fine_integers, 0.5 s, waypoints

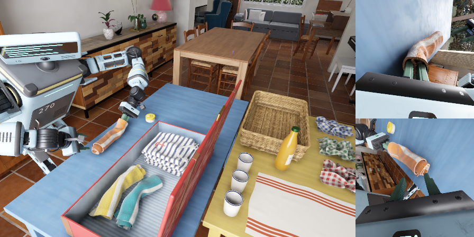R 471 -144 94, -6 77 -64, 59 -49 -64, 48. L 471 110 34, -1 -79 -61, -41 -56 72, 9. Base. Camera 1163 -676 740, -35 77 -54, 90 43 4
47100,-14414,9368,-21577,-7357,-2673,4768,47065,11046,3448,21900,-4703,2208,922,0,0,0

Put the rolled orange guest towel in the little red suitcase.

47293,-12788,11802,-18859,-15787,-3999,9708,47135,11112,3381,21793,-4678,2206,529,-4,-13,0
